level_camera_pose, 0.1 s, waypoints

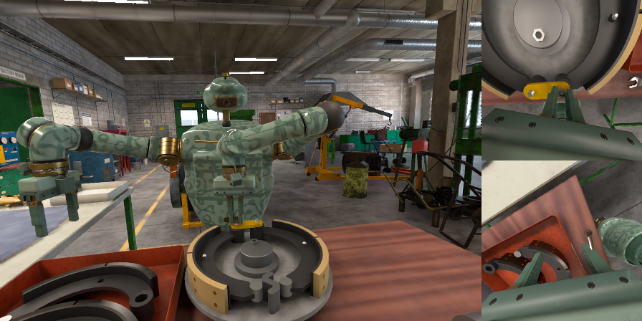R -451 204 509, -1 100 1, 9 0 100, 74. L -23 249 602, 0 100 0, -99 0 14, 16. Base. Camera 358, -1 14 99, 100 4 0
R387551377499600501509500600074 L494562401500600500401500514016 B500500500

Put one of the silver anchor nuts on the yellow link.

R387551377499600499509501600074 L494563400500600500406500535026
